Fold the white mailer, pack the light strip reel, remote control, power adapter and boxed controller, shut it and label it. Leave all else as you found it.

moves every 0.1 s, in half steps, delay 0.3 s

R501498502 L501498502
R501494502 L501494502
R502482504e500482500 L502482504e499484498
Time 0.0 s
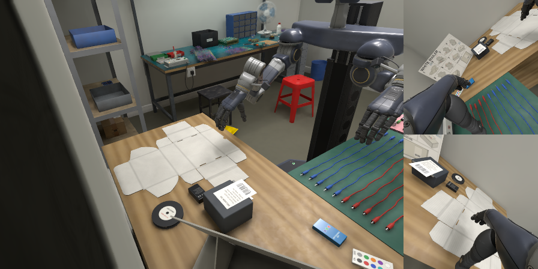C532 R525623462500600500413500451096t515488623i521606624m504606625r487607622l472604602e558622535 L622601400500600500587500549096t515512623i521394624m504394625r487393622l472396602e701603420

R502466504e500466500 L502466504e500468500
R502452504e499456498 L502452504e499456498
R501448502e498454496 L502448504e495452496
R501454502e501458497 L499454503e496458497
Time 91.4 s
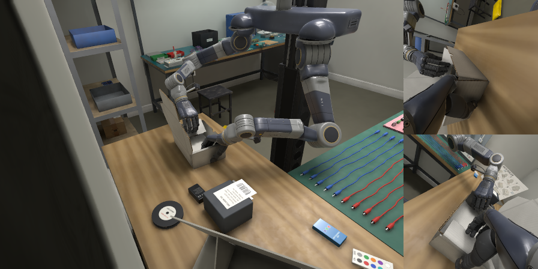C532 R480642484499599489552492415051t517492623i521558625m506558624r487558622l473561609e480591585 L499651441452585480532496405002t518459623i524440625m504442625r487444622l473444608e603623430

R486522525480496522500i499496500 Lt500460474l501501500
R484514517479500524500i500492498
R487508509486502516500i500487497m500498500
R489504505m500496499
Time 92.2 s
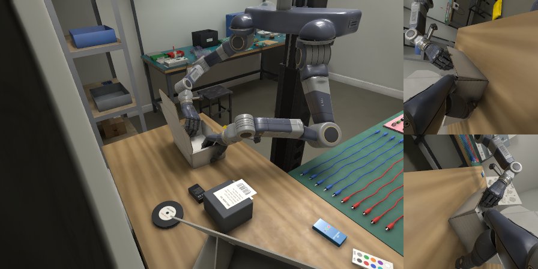C532 R476650491473591469561491421052t517493623i521561627m504559626r487558622l473561609e493601599 L499651441452585480532496405002t518458623i524440625m504442625r487444622l474445609e603623430

Rt506538501m500499498
Rt505540499m500500499
Rm501501500
Rm501501501
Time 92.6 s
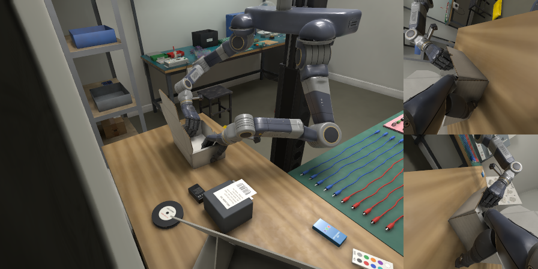C532 R475650491473591469561491421045t518498626i521559627m504557625r487558622l473561609e493601599 L499651441452585480533496406002t518458623i525440625m504442625r487444622l474445609e603623430

Rt499511499m501501502
Rt497515497m500500502
Rt496520494m499499500 Li494524488l501500499
Rt495522492
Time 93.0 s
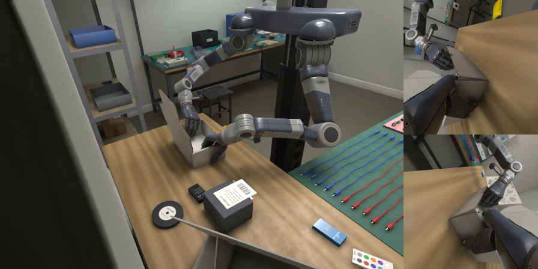C532 R475650492473591469560491421012t523533626i521560627m504559625r487558622l473561609e493601600 L499651441451585480532496405002t519459623i526441625m504442625r488444621l474445609e603623430

Rt494521491m499498498
Rt494519491m500497497 Li498523489l500499500
Ll498498501
Rt497500500i500495499m501500500r500497500l500498500 Li500522490
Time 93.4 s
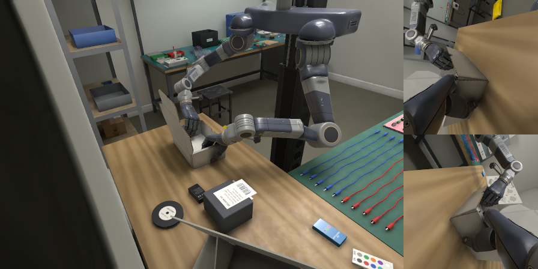C532 R474651492472591469560492421007t520538625i521560627m504559626r487558622l473561609e493601600 L499652441452585480533496406002t518458623i522440625m504442625r487444621l475445608e603623430

R503502496494500510500t499508497i500491497m501498500r500493500l500493500 Li503521492
R504508498487502522500t500517493i499487495m500496499
R502512499489502522500t501525490i499486495m500495498r501496498 Li502521491r501504499l500501500
R500516500i499486495r501494498 Li498523489
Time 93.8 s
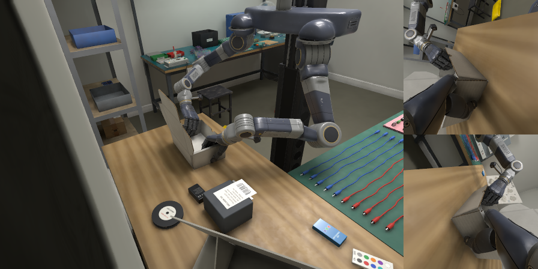C532 R474651492472591469560492420005t517539624i521559627m504559624r487558622l473561609e493601600 L500652441453586480532495405002t517458623i516441624m504442625r487444621l473443609e603623429

R500524500t499524490l500498499
R501530497t499523490i499485494r501495498
R502530499r501494497
R500530500
